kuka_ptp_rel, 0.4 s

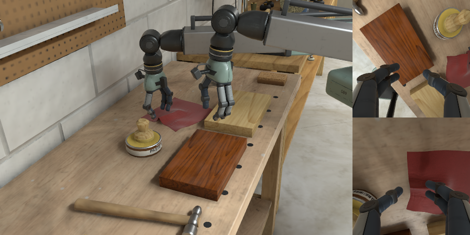R joints 25 90 276 -3 -90 122, 675 -470 47, -3 -4 -100, -83 -55 5, 46, tips 0 -26 145, 12 37 146, -12 37 146. L joints -36 99 219 -1 -92 136, 590 -215 154, 11 -7 -99, 17 -98 8, 48, tips 0 33 146, 12 -32 147, -12 -32 147. Torso joints 664. Camera 969 612 615, -28 -84 -47, -94 34 -5

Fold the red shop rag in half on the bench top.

R: PTP_REL {A1 -3.72, A2 -1.11, A3 -2.8, A4 -11.03, A5 -0.04, A6 8.18}
R: GRIP(46.4)
L: GRIP(47.8)
